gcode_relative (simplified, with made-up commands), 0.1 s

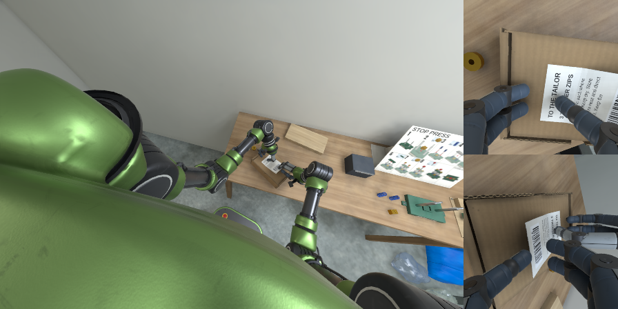R 487 -72 112, 24 70 -67, 22 63 74, 16, tips 0 -19 145, 12 15 146, -12 15 147. L 527 40 81, 0 -1 -100, -33 -94 1, 29, tips 0 25 146, 12 -21 147, -12 -21 146. Base. Camera 87 30 919, 38 21 -90, 48 -88 0

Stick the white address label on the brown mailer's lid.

T1 G91 G1 X-6.0 Y-19.1 Z10.7 A0.0 B0.0 C0.0 S15.2
T1 M100 (thumb) 0.0 1.0 0.9
T2 G91 G1 X0.0 Y0.0 Z0.0 A0.0 B0.0 C0.0 S25.9
